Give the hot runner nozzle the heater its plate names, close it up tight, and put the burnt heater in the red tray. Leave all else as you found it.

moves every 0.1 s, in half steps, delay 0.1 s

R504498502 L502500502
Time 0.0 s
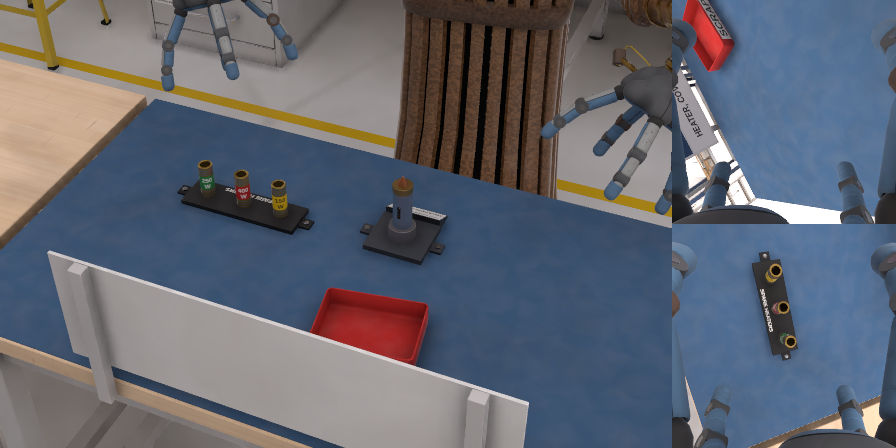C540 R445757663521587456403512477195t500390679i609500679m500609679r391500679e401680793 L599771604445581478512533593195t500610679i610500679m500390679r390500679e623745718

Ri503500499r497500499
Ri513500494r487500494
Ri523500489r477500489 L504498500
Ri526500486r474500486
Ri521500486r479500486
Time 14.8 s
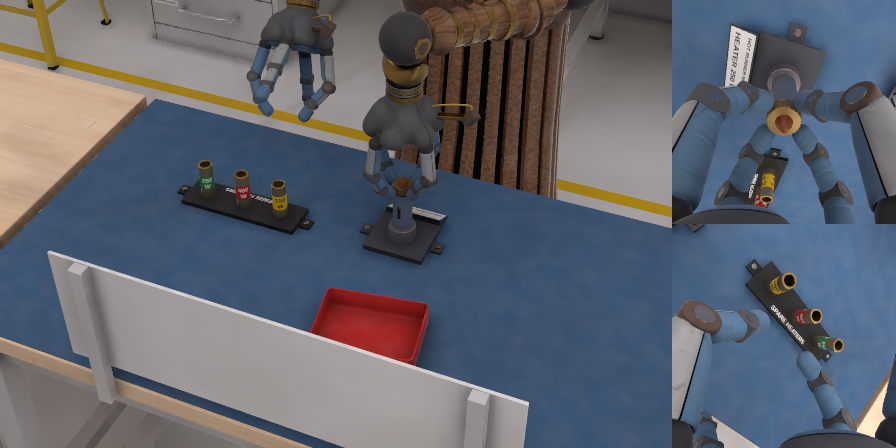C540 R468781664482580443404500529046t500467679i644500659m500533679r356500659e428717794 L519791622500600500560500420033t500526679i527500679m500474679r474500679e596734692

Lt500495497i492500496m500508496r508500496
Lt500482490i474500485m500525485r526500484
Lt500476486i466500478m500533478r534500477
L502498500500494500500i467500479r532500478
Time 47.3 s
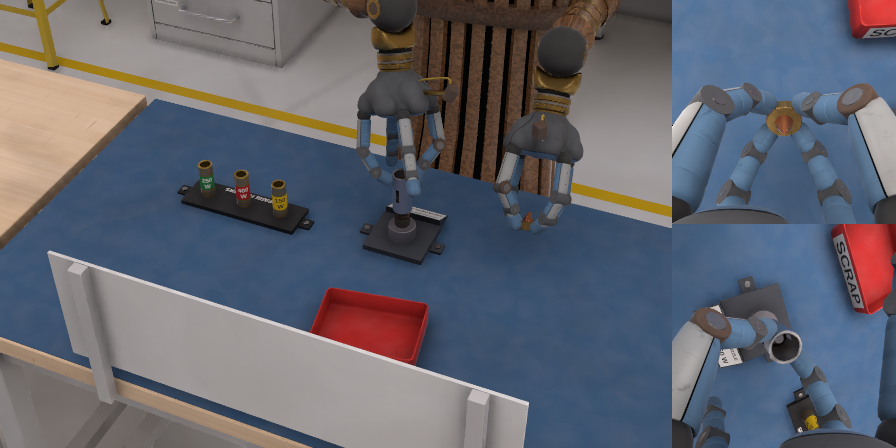C540 R519786623505590456401500488026t500477677i629500671m498523677r371500671e456732739 L569794599479577440416454470027t500524678i524501678m499477677r477501678e622747738

R493414505500502500500e483482474
R473420509500506500500e480484486 Lm500542467
R448440516500512500500e477490509
R421470525500516500500e476500535
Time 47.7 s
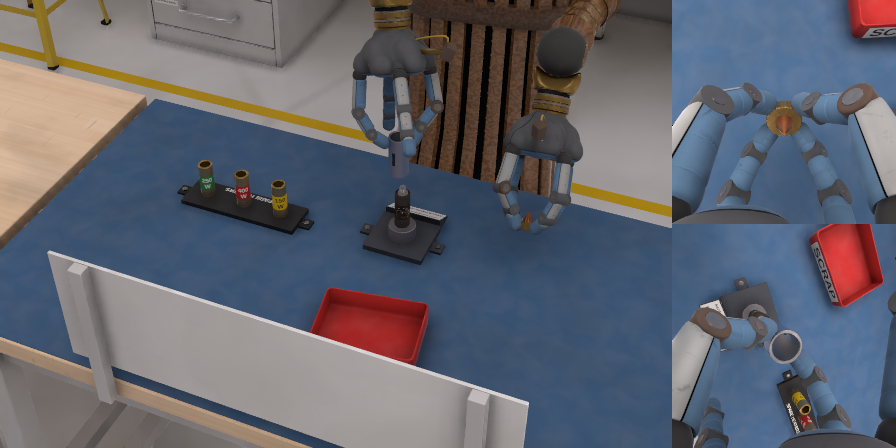C540 R516767623504590456400500490026t500477677i630500671m498523677r370500671e452729736 L569794599479577440416454470027t500524678i524501678m499477677r477501678e622747738

R408496529500518500500e478506552
R408510529500518500500e484508554
R429530522502514500500i499500500m504462471r501500500e492508547
R458554513502508500500e502510536
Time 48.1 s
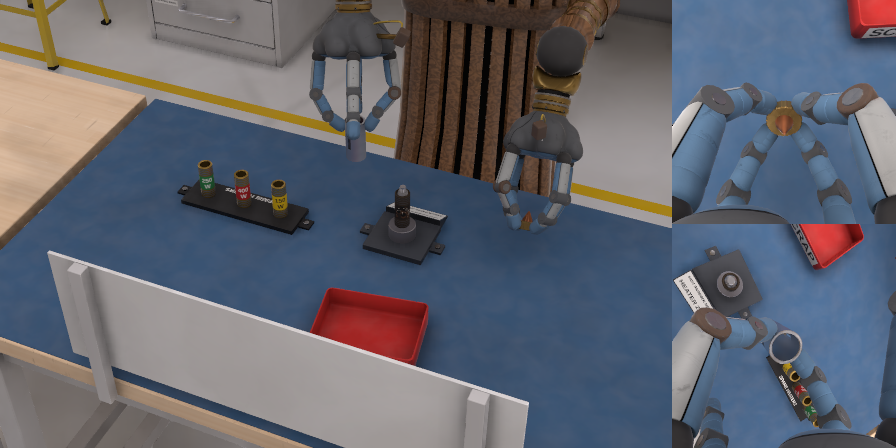C540 R494765630498590456400501505026t500477677i630500671m498523677r370500671e447730750 L569794599479577440416454470027t500524678i524501678m500477677r477501678e622747738

R483570506500504502500i498500501r502500501e509510527
R496572504i494500503m503462472r505500503e512510520
R502568504r506500504e513510514
R502566504e513510510
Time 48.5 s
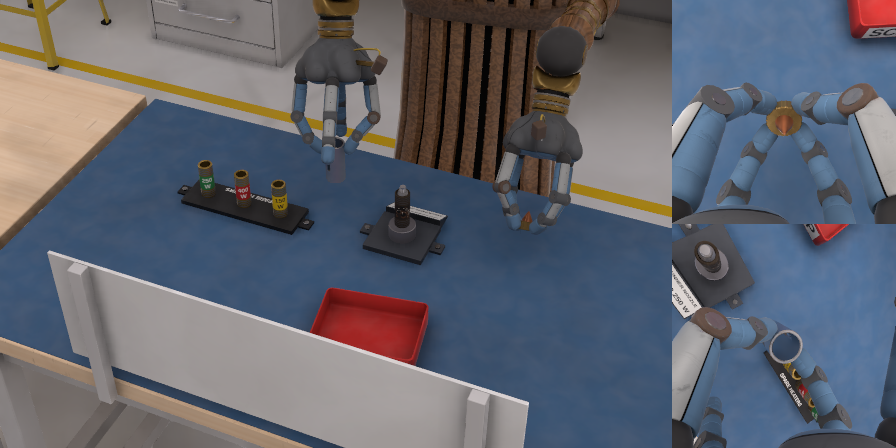C540 R490779630497590456400500507026t500477677i627500672m499523677r373500672e449732755 L569794599479577440416455470027t500524678i524501678m500477677r477501678e622747738

R502566504t499529480i495500503r502500501e513508508
R500566504t499529480i495500502r499500499e513506506
R502564502e514506504
R502556502t499529480r501500500e512506501
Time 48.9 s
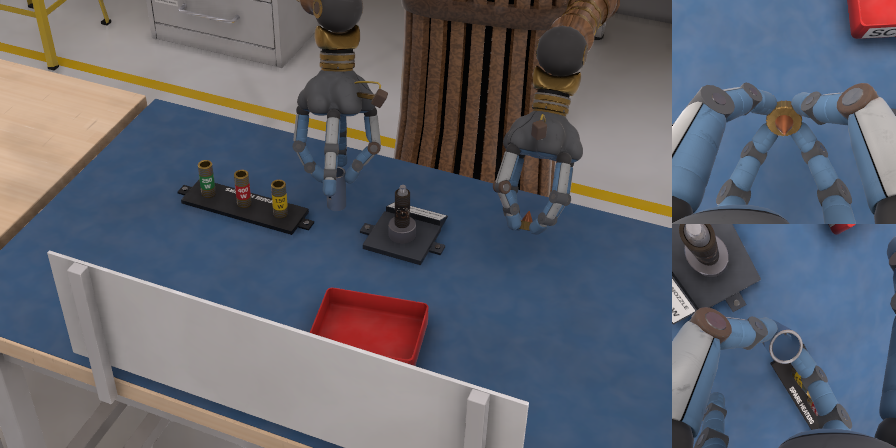C540 R490794631497590456400500507026t500477677i620500676m499523677r378500675e452734757 L569794599479577440416454470027t500524678i524501678m500477677r477501678e622747738

R502544504t499529480i498500501r503500501e510506499
R500528504e506504499
R502514502t499529480i498500501r504500502e504502496 L502498502
Rt499529480r504500502 Lm501542468r543501468
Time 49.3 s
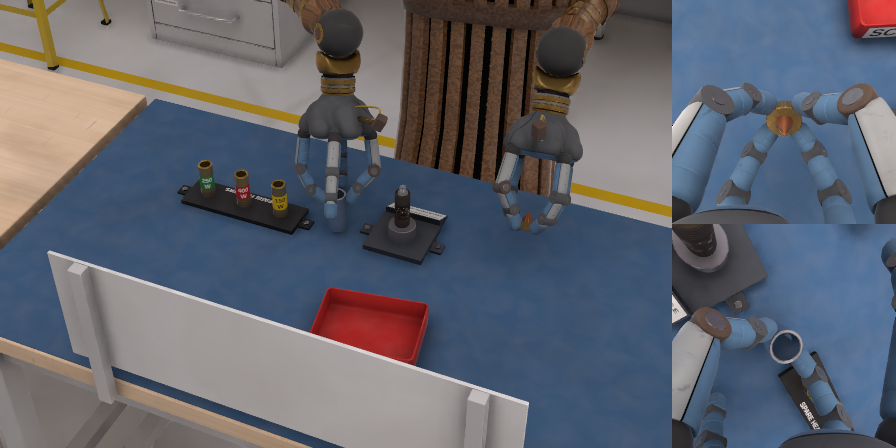C540 R490805631497590456400500507026t500477677i617500677m499523677r379500675e454735758 L569794599479577440416455470027t500524678i524501678m500477677r477501678e622747738

hold
hold
R500498502t500515491m502479488
Rt500501500m500499500r499500499
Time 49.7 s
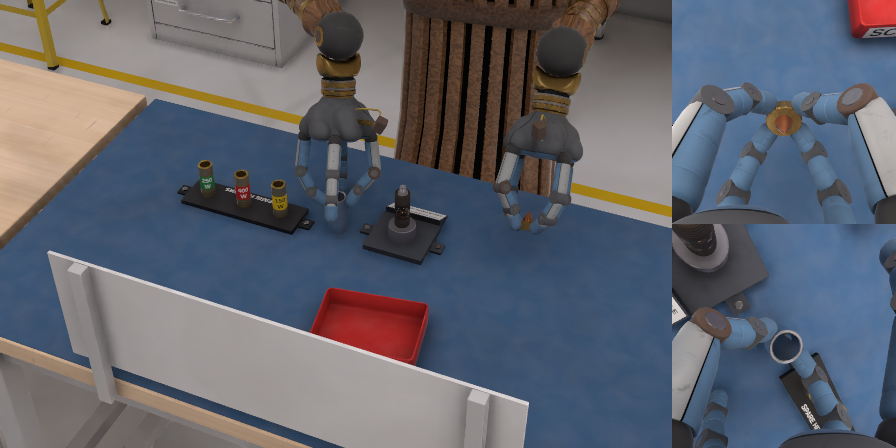C540 R490806631497590456400500507026t500477677i616500677m499523677r383500677e454735758 L569794599479577440416455470027t500524678i524501678m500477677r477500678e622747738

Rt500499500m500501500
R502496504t500499500m500501500
Rt500499499m500501499r499500500
R502494504t500498499m500501499
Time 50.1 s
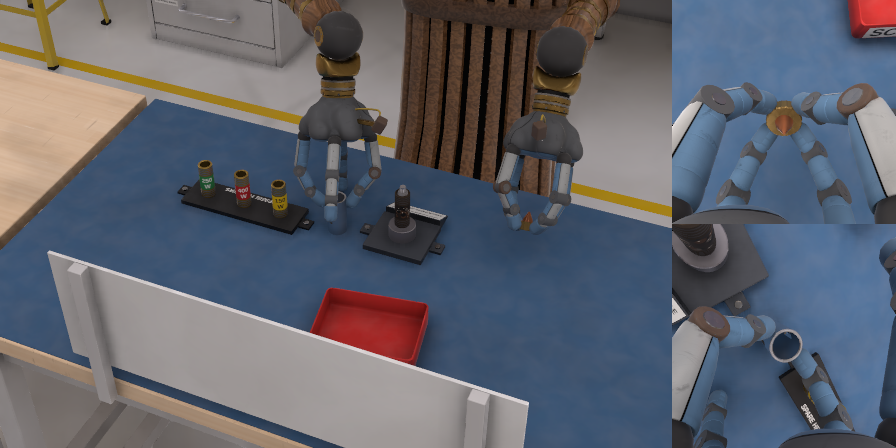C540 R490806631497590456400500507031t500474678i616500677m499526678r382500676e454735758 L569794599479577440416454470027t500524678i524501678m500477677r477500678e622747738

R501480506t500494500i513500494m500506500r488500494
R503462508t500494501i519500489m501507501r483500490
R511444511t500495501i518500489r484500490e489494495
R523434511500496500500i514500490r486500490
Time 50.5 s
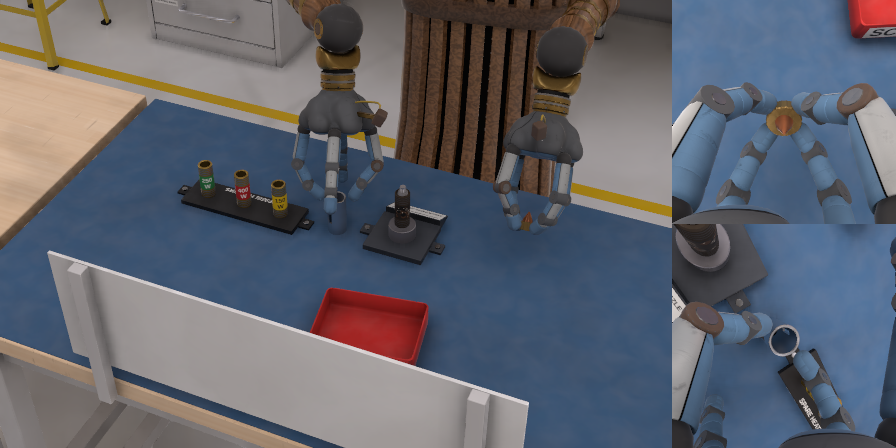C540 R491801632497590456400500507041t500469678i626500672m499530677r372500671e453735759 L569794599479577440416455470027t500524678i524501678m500477677r477500678e622747738

R550444502502490500500i513500490m500501501r489500491
R576462491502486500500r492500493
R586472486500484500500i506500495r495500496e519500454
R584476486498482500500e516496453
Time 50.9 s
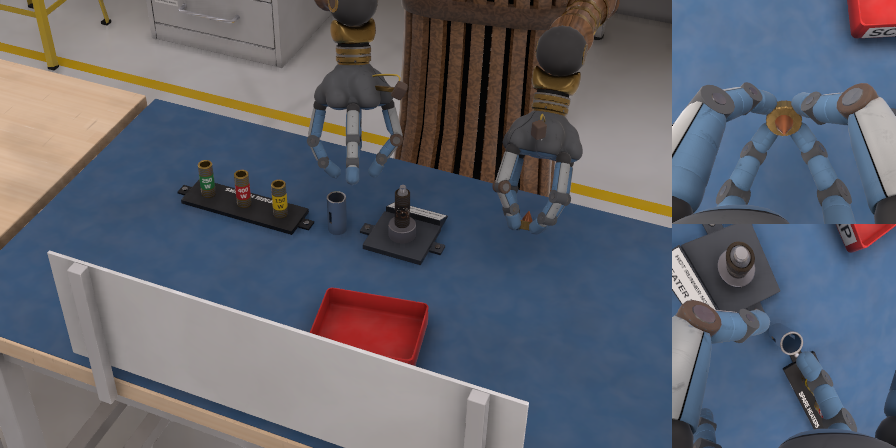C540 R503789631500590457400500499046t500467679i644500659m500533679r356500659e455735752 L569794599479577440416455470027t500524678i524501678m500477677r477500678e622747738

R573498480498484500500r499500499e521498456
R555522474500490500500e525500459
R531536475498494500500e520500470
R510538481r499500499e512500485
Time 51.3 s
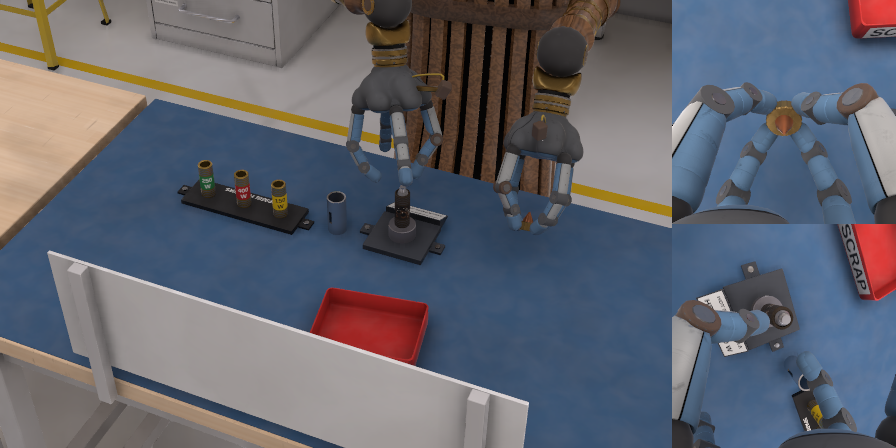C540 R518791626504590457401500489046t500467679i645500658m500533679r355500658e459734743 L569794599479577440416454470027t500524678i524501678m500477677r477500678e622747738

R499530488e507500491
R499522494
R500510498
R500502502500500500500
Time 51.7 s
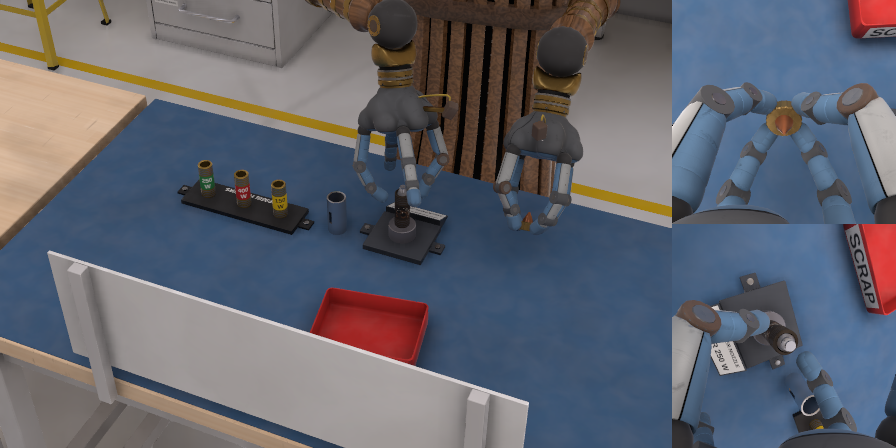C540 R518797623505590456401500488046t500467679i645500658m500533679r354500658e460735742 L569794599479577440416454470027t500524678i524501678m500477677r477500678e622747738

R500498502
hold
Rt500502500m500497500
Rt500508500m500492500
Rt500511500m500488500
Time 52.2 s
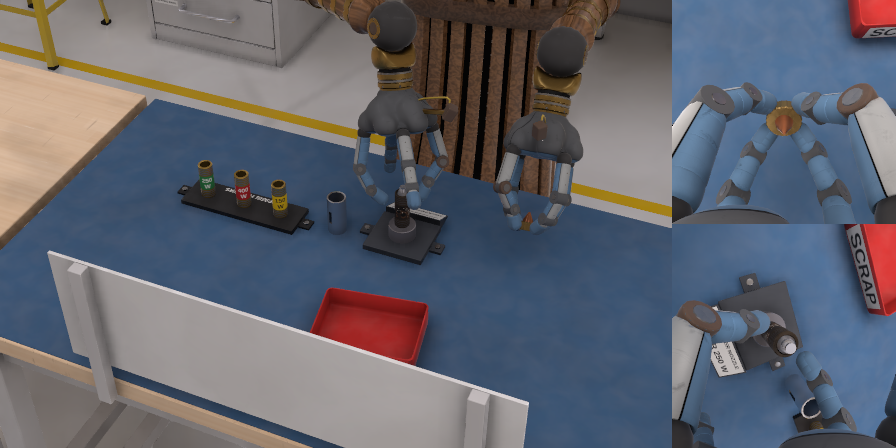C540 R518797623505590456401500488041t500470679i645500658m500530679r354500658e460735742 L569794599479577440416454470027t500524678i524501678m500477677r477500678e622747738

Rt500511500m500487500
Rt500503499m500495498
Rt500512493i496500504m500482489r505500504
Rt500522485i492500506m500468477r508500506
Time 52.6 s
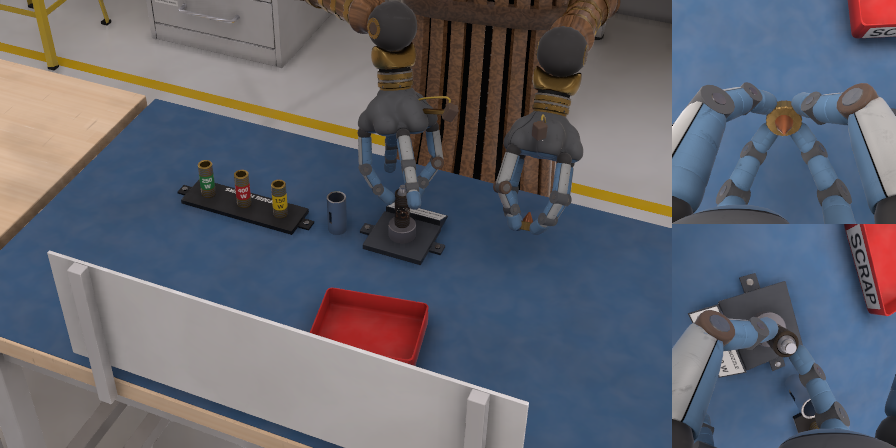C540 R518797623505590456401500488021t500478678i645500658m500520677r355500658e461735742 L569794599479577440416454470027t500524678i524501678m500477677r477500678e622747738

Rt500530479m500460468r508500506
R500494504t500529480i492500506m500461470r508500506
R500478504i492500506r508500506
R500458504i492500505r508500505
